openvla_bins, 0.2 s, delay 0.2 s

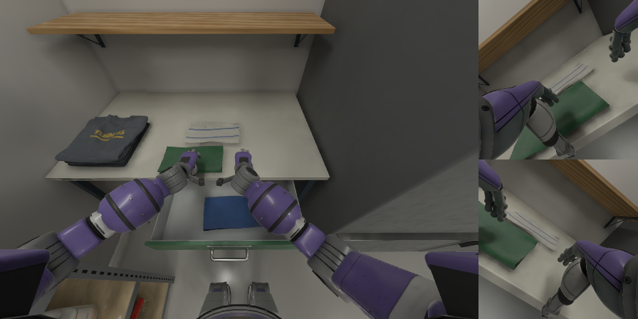R 5 33 700, 1 35 94, 0 -94 35, 90, tips 15 -6 124, 21 100 126, 4 99 125, -12 99 122. L -186 33 700, 0 36 93, -1 93 -36, 89, tips 15 5 124, 21 -99 125, 4 -99 125, -13 -99 122. Base. Head 0 52. Camera 1428, 0 -62 -78

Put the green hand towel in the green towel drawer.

126 128 129 128 128 128 249 128 128 128 128 128 128 128 128 128 128 128 128 127 128 130 128 128 128 249 128 128 128 128 128 128 128 128 128 128 128 128 128 128 128 128 128
